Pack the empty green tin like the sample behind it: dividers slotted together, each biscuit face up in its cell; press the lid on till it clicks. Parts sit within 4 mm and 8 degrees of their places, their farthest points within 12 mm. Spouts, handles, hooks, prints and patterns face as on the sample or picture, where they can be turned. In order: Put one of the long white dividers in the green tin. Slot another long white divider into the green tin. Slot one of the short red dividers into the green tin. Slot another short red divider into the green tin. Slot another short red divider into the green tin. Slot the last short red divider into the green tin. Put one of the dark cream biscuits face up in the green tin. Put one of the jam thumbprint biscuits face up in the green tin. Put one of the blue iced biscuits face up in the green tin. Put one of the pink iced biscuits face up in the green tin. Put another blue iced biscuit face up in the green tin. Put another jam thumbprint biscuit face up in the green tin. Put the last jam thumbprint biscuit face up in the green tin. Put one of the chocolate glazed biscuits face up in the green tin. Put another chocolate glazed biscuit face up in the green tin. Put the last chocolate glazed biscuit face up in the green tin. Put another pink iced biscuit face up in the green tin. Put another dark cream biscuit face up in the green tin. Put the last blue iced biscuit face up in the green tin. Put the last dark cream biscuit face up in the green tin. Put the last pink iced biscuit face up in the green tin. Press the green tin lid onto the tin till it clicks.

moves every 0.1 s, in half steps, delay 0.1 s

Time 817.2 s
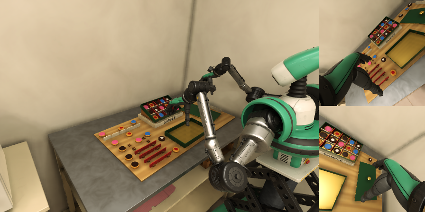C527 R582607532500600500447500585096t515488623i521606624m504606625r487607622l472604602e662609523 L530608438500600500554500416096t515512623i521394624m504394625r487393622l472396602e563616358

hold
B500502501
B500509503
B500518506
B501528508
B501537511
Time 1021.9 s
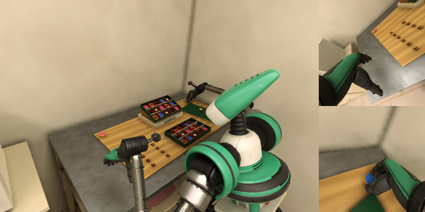C527 R571665610462593501502500600023t515519625i515571625m506543569r490540561l479539555e635616514 L472635378500600500566500425096t515512623i521394624m504394625r487393622l472396602e506658321

Rt500512498m500500497r500500497l500501498
hold
Ri501492498m500500497r500501498l500501498
hold
R501494502
R501476502m500501499r499501499l500501499
R499456494500498500500t500509498i501493499
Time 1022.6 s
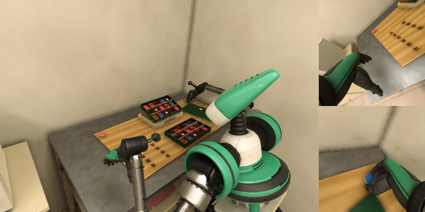C527 R571663610462593501503500600022t515521625i515571625m506544564r490541557l478541551e635616514 L472635378500600500566500425096t515512623i521394624m504394625r487393622l472396602e506658321

R501444477500494500500t500506499i501495500m500501500r499501500l500501500
R503448451500486500500t500505499m500500502r500500502l500500502
R507462421502480499500m500500503l501499503
R506476399500476500500m500500503r500500502e600488480
R507482387500474500500e596494475
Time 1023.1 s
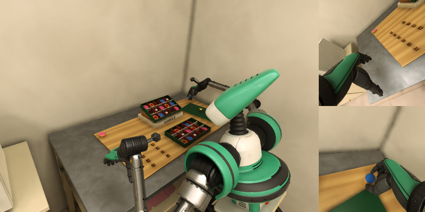C527 R571653599463593498493499600023t515521624i515572626m506544566r490542559l478541553e645612512 L472635378500600500566500425096t515512623i521394624m504394625r487393622l472396602e506658321

R506488385498474501500t500507499i501493498e588502470
R505490383498474501500t500508499i501492498m500500499r500500499l500500499
R506494385497472499500t501509499i501491498l500501499
R506496385499472498500t501510498m500500498r500501498l500501498
R506498385497472499500m500500498r500501498
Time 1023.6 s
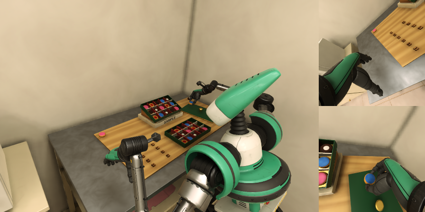C527 R573650567464593489469499595023t515521624i515571625m506544566r490542558l478541553e670613503 L472635378500600500566500425096t515512623i521394624m504394625r487393622l472396602e506658321

R506498385498474501500m500501498r500501498
R506500385498474501500m500501498
R506502385499472498500
R506506385499472498500
R505506383497472499500
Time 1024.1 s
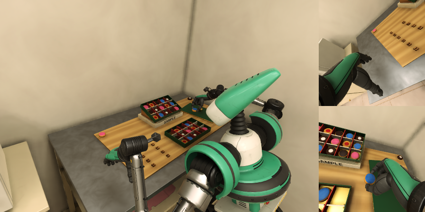C527 R574650538468593482448499586023t515521624i515572625m506545563r490543557l478541552e681619496 L472635378500600500566500425096t515512623i521394624m504394625r487393622l472396602e506658321

R506510385497474499500
R505514388497474499500
R503518405498476501500
R503522430498482501500e514516483
R501518461499490498500e506512490
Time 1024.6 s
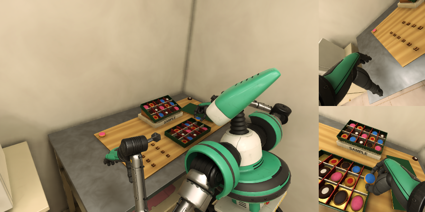C527 R575654513472593475433499574023t515521624i515572625m506545563r490543557l478541552e688623489 L472635378500600500566500425096t515512623i521394624m504394625r487393622l472396602e506658321

R500510484t500507499i500494499e500508496
R500500496500498500500t500505500i500496500m500499502r500500501l500500501
R502500499498498501500i500495500m500499503r500499502l501499502
Ri501494499m500499504r500499503
Rl501499502
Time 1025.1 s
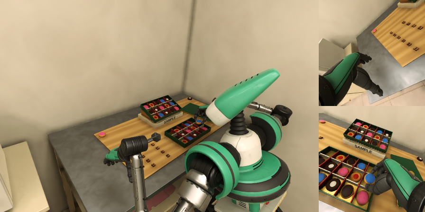C527 R575655511473593474431500572023t515521625i515572626m506544566r490542559l479540553e688624489 L472635378500600500566500425096t515512623i521394624m504394625r487393622l472396602e506658321

hold
hold
R499506498
R500512496t500504499i500496499
R500510496t500501500i500499500
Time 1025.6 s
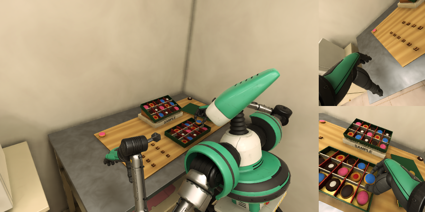C527 R575656511473593474431500572023t515520625i515572625m506544567r490542560l479540554e688624489 L472635378500600500566500425096t515512623i521394624m504394625r487393622l472396602e506658321

Rt500499500i500501500
Rt500499500i500501500
Rt500498500i500502500
Rt500497500i500502500
Rt500496500i500504500
Rt500498500i500503500m500500503r500500502l500500502
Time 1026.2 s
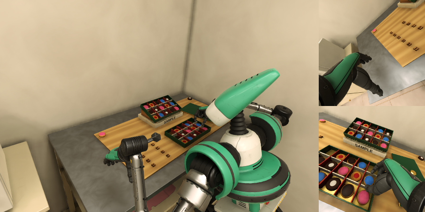C527 R575657511473593474431500572028t515517625i515575625m506544567r490542560l479540554e689624489 L472635378500600500566500425096t515512623i521394624m504394625r487393622l472396602e506658321

Rm500499505r500500503l500499503
Rt500501500m500500505r500500503
Rm500500504l500499502
Rr500500502l500500502
hold
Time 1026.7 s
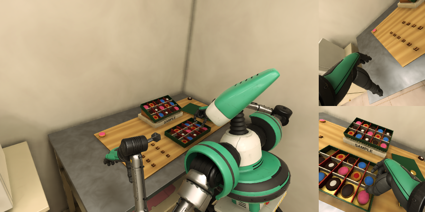C527 R575657511473593474431500572029t515516625i515577625m506544574r490541564l478539559e689624489 L472635378500600500566500425096t515512623i521394624m504394625r487393622l472396602e506658321

hold
R501486511500504500500t500499500i500502500r500499501
R502472529498510501500
R504470562497522504500i500501500r500499501
R509480591495530507500
R509490609494536510500
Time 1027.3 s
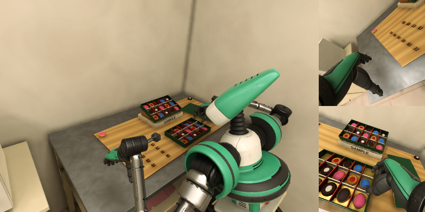C527 R576652519469592476438500579031t515516625i515579625m506544574r490540566l478539559e687623490 L472635378500600500566500425096t515512623i521394624m504394625r487393622l472396602e506658321

R510492615496538509500
R510496615496540509500
R510498615496540509500
R508500616496540509500
R508502616499540510500
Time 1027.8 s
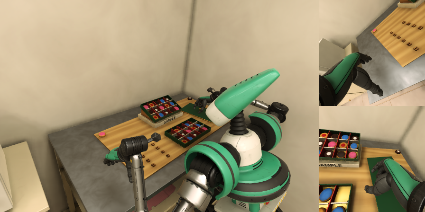C527 R578651548455588484467500594031t515515625i515579625m506544574r490540566l478539559e683620495 L472635378500600500566500425096t515512623i521394624m504394625r487393622l472396602e506658321

R508502616499542510500e470484528
R508504616501542511500e465482528
R508504616501542511500e460478531
R508508616501540511500
R508508616501540511500
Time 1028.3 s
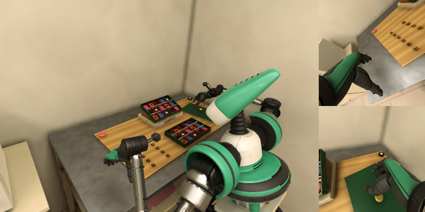C527 R580652578444583500502501600031t515515625i515579625m506544574r490540566l478539559e673616502 L472635378500600500566500425096t515512623i521394624m504394625r487393622l472396602e506658321

R508510614503540510500
R507512613503540510500
R506514611505540509500
R505518609505540509500e414496531
R505524602505538509500e410502526
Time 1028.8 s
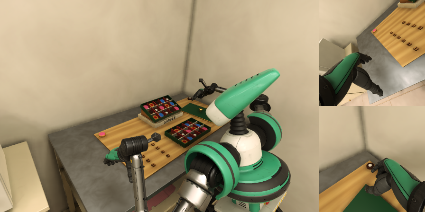C527 R581655607441578521534500594031t515515625i515579625m506544574r490540566l478539559e655614510 L472635378500600500566500425096t515512623i521394624m504394625r487393622l472396602e506658321

R503526580504532507500e417508520
R504528553505522504500
R501516527504512503500
hold
hold
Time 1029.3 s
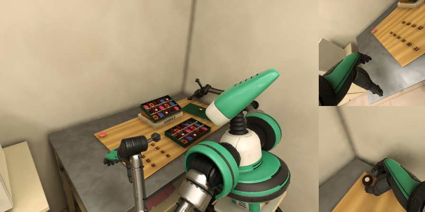C527 R582660622443574534552500585031t515515625i515579625m506544574r490540566l478539559e643616513 L472635378500600500566500425096t515512623i521394624m504394625r487393622l472396602e506658321

hold
hold
R496514502
R493524504500502500500
R488530507
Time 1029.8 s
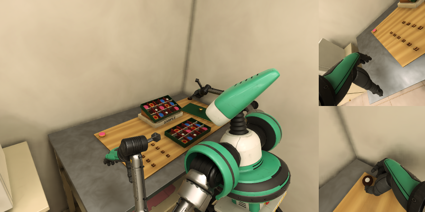C527 R582661623443574535552500585031t515515625i515579625m506544574r490540566l478539559e641617513 L472635378500600500566500425096t515512623i521394624m504394625r487393622l472396602e506658321

R484524509
R488514507
hold
hold
Rt500503500i500497500
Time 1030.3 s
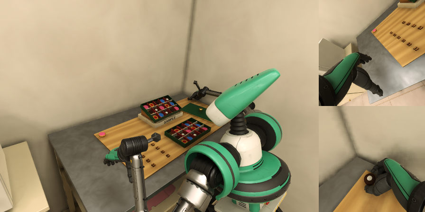C527 R580665624443574535553500585031t515515625i515579625m506544574r490540566l478539559e638619514 L472635378500600500566500425096t515512623i521394624m504394625r487393622l472396602e506658321

Rt500509500i500492500
Rt500503500i500498500
Rt500508499i501494499m500500499r500500499l501500499
Rt500511498i501491499m500500497r500500497l501500497
hold
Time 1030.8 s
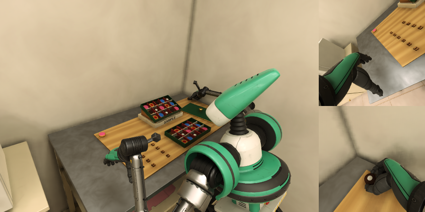C527 R579665624443574535553500585023t516520625i515572625m506544573r490540565l479539558e638619514 L472635378500600500566500425096t515512623i521394624m504394625r487393622l472396602e506658321

Rm500500497r500500497l501500497
Rm500500497r500500497
Rm500500497l500500498
Ri501493498m500500497r500500497l500500498
R502494499
R502474499m500500497r500501497l500501498
R500454491500496500500t499508498i500494499m500500497
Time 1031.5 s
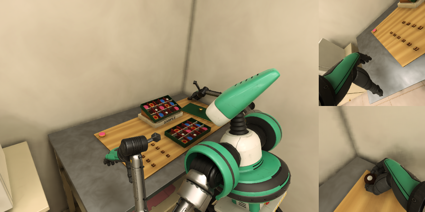C527 R579665624443574535553500585022t516521624i516572625m506544567r491540559l479539553e638618514 L472635378500600500566500425096t515512623i521394624m504394625r487393622l472396602e506658321

R497444474500490500500t500505499i500496500m500501498r499501499l500501499
R495450446500482500500m500500501r499501501l500501501
R493462415500474500500t501504500m500500502e591478480
R490474394500468500500m500500502r500500502l500500502e599486473
R487484384500466500500t501506499i501494499r500500501e593498470
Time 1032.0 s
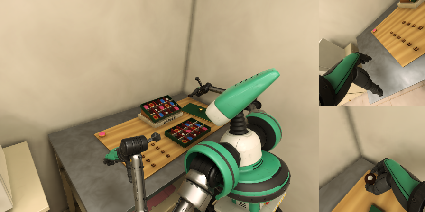C527 R578653611439574527541500591023t515521624i515573625m506544566r490542559l478541553e655613510 L472635378500600500566500425096t515512623i521394624m504394625r487393622l472396602e506658321

R486490382500464500500i501494499l501500500e583508468
R485494381500464500500t501508499i501493499m500500499r500501499
R486494382500464500500t500508499i500492499m500500498r500501498l500501498
R486496382497464499500m500500497r500501498
R484496383497464499500t500508498i501491498m500501498r500501498
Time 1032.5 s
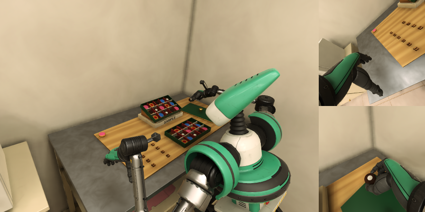C527 R574651582434574509513499599022t516521624i515572626m506544565r490542558l478541553e673617502 L472635378500600500566500425096t515512623i521394624m504394625r487393622l472396602e506658321

R484498383498464501500m500501498r500501498l500500499
R484502383500464500500
R485504381500464500500
R483504382499464498500
R484506383497464499500
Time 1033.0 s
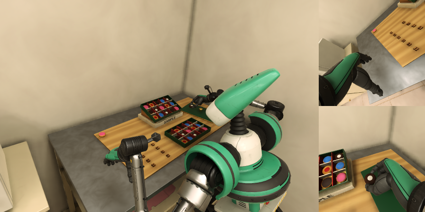C527 R570651552434575490483499599023t515521624i515572625m506545563r490543556l478542551e683621494 L472635378500600500566500425096t515512623i521394624m504394625r487393622l472396602e506658321

R483510384498464501500
R484516386498466501500
R487518400498470501500
R489520426499476498500
R492516456500484500500
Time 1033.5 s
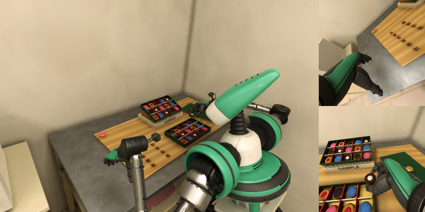C527 R567654524439574472457499590023t515521624i515572625m506545563r490543556l478542551e688623490 L472635378500600500566500425096t515512623i521394624m504394625r487393622l472396602e506658321

R497510481t501507499i500495499m500500501
Rt501505500i500497500m500499502r500499501l501500501
Rm500499503r500499503l501499502
Rt500504500m500499503r500499503
Ri501495499m500500503l500499502
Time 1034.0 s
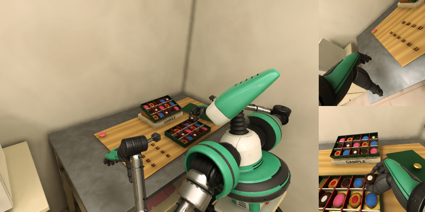C527 R566655520441574469453499588023t516521625i515573626m506544565r490542558l479541553e688624489 L472635378500600500566500425096t515512623i521394624m504394625r487393622l472396602e506658321

hold
hold
R504502500
R506506499t500504499i500497499r500500501
R506506499t500501500i500499500r500500501
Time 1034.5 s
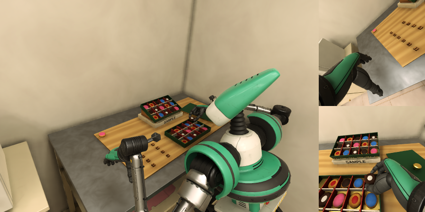C527 R566656520441574469453499588023t516521625i515572625m506544568r490542559l478540554e688624489 L472635378500600500566500425096t515512623i521394624m504394625r487393622l472396602e506658321

Rt500499500i500501500r500500499
Rt500498500i500501500r500500499
Rt500498500i500502500
Rt500497500i500502500
Rt500497500i500503500m500500502r500500502l500500501
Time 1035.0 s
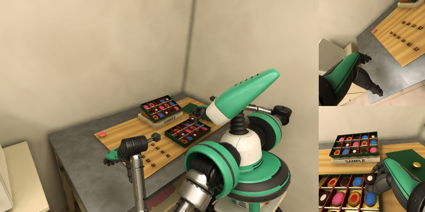C527 R567656520441574469453499588026t516518625i515575625m506544568r490542559l478540554e689624488 L472635378500600500566500425096t515512623i521394624m504394625r487393622l472396602e506658321

Rm500499504r500498503l500500502
Rm500499505r500498503l500500503
Rr500499503l500500502
Rm500500502l500500502
Rm500500501r500500502
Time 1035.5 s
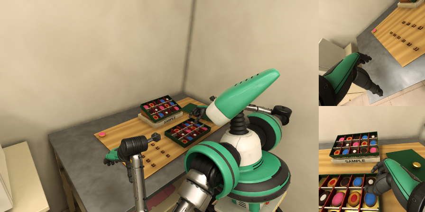C527 R567656520441574469453499588029t515516625i515577625m506543573r490540564l478540558e689624488 L472635378500600500566500425096t515512623i521394624m504394625r487393622l472396602e506658321

Rm500500501r500500502l501500501
Rr500500502l501499502
Rl501499501 Lm500501500
Li498500500m500515500r500508501l500501501
Li496500500m500547485r500538496l502520507
Li495500500m501555465r502563471l505552498
Lm502540454r502553450l507562471
Li498500500m502517465r502525452l505540452
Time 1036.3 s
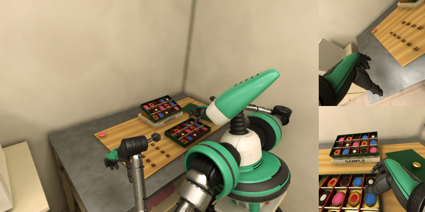C527 R567656520441574469453499588029t515516625i515577625m506543574r490540566l479539559e689624489 L472635378500600500566500425076t515512623i517395624m505448600r488448605l475436607e506658321

Lr501504474l502513464
Ll500500483
Lr500500498l500499496
R500492500501500497500 L497500511t500495501i500505501r500500498l500499497
R502478499502498495500 L493502529t500489502i500511502e497478486
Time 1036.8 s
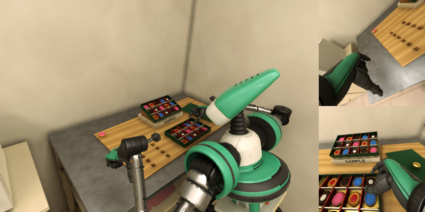C527 R567656520441575469453499588029t515516625i515577625m506543574r490540566l479539559e688624489 L472635378500600500566500425071t515512623i515395624m506457575r490460567l478462561e506658321

R502466504507496487500 L482506555t500488501i500512501e495452473
R506462511511492478500 L472510582t500487500i500513500e484434475
R509460516516490471500 L462512598t500490500i500511500e467428493
R513466520520490469500 L456516604500498500500t500489500i500512500e457426505
R517470523521490468500 L453518603t500496500i500503500
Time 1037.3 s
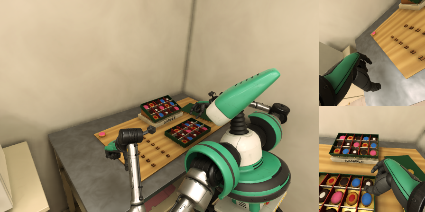C527 R569649522456586473448500585029t515516625i515577625m506543574r490540566l479539559e684620493 L466637396500600499566499425043t515494625i515415625m506457575r490460566l478461560e500642318

R520472523521490468500 L452518601503498501500t500487499i500512499m500500498r500499498l501500498
R521474525521488468500 L451518602t500498500i500503500m500499500r500499500l501500500
R519476526522488470500 L448518601503498501500t500497500r500500501
R520480528522490470500 L448518601m500500501l500500501
R521484525522490470500e481480511 L450520600
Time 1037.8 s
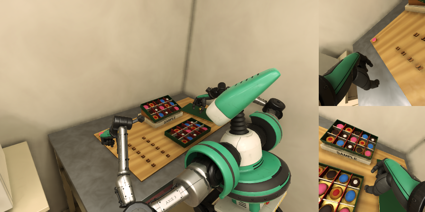C527 R575643529483598487440500580029t515516625i515577625m506543574r490540566l479539559e678616498 L453642421501600499567498425032t515486625i515422625m506456574r490460566l479461560e489618327

R520486523519492476500e486480508 L447520599504496503500e469414576
R514490517516492482500 L446522598
R508496511509496488500 L446526598
L444522599
L444524599501498502500
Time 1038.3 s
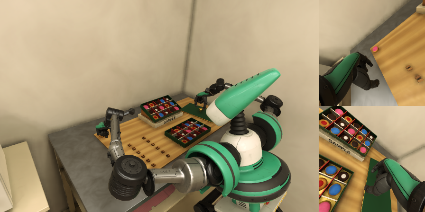C527 R579640534500600500435501576029t515516625i515577625m506543574r490540566l479539559e676613499 L440648446501600499568499426031t515485625i515422625m506457575r490460566l479461560e482599350

R502500499 L443526597
L444530594
L441536589504498503500
L448532576
L462526555
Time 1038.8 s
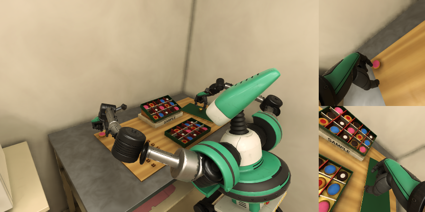C527 R579640535500600500435500576029t515516625i515577625m506543574r490540566l479539559e676613499 L427656470501600499568499427031t515485625i515422625m506457575r490460566l479461560e480599378

L476516531501498502500
L489506513
hold
hold
hold
